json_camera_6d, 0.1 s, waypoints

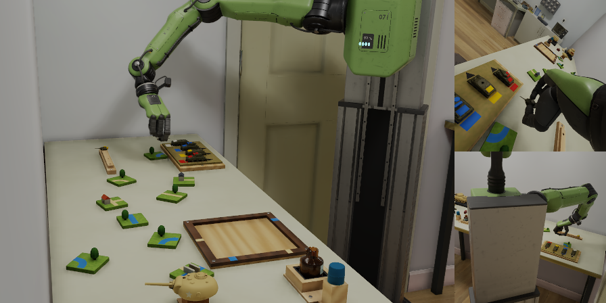R -193 -28 1558, -2 97 23, 47 21 -86, 6, tips 18 31 107, 18 61 108, 7 45 63, -10 43 56. Base. Camera 463, 3 -96 -27
{"arm": {"position": [-0.193, -0.028, 1.558], "rotation": [0.882, -0.092, 0.462, 0.470, 0.208, -0.858], "gripper": 0.006, "thumb": [0.018, 0.031, 0.107], "index": [0.018, 0.061, 0.108], "middle": [0.007, 0.045, 0.063], "ring": [-0.010, 0.043, 0.056]}, "base": [0.000, 0.000, 0.000]}

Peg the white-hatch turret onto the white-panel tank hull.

{"arm": {"position": [-0.185, -0.026, 1.565], "rotation": [0.857, -0.130, 0.498, 0.515, 0.209, -0.831], "gripper": 0.000, "thumb": [0.018, 0.035, 0.105], "index": [0.019, 0.056, 0.105], "middle": [0.007, 0.045, 0.063], "ring": [-0.010, 0.043, 0.056]}, "base": [0.000, 0.000, 0.001]}
